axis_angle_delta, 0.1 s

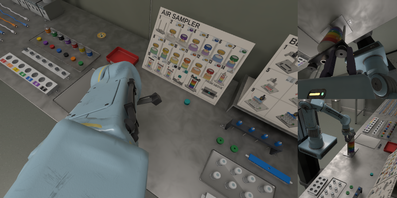R 415 23 210, 0 0 -100, -37 -93 0, 27. Base. Camera 285 -125 664, 45 26 -86, 55 -83 4

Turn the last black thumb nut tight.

position: 0.0 0.0 0.0; rotation: 0.01 0.02 -1.00 1.7; gripper: 2.4
base: 0.0 0.0 0.0
